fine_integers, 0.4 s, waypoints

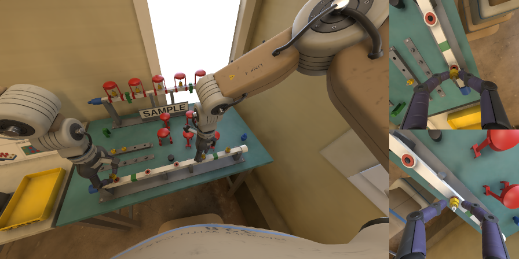R 364 -88 110, 0 0 -100, 76 -65 0, 28, tips 0 -23 146, 0 22 146. L 318 254 128, 0 -1 -100, -97 24 0, 13, tips 0 15 145, 0 -14 145. Base. Camera 97 -10 586, 65 -10 -75, -15 -99 0
36363,-8786,11005,28520,13171,23,2824,0,-2280,14594,0,2204,14634,31796,25410,12819,19393,-24648,41,1256,0,1499,14547,0,-1417,14527,0,0,0

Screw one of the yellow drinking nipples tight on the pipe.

36380,-8782,10999,28521,13172,21,2849,0,-2297,14584,0,2227,14621,31815,25448,11800,19405,-24642,61,0,0,399,14147,0,383,13727,0,-1,-1
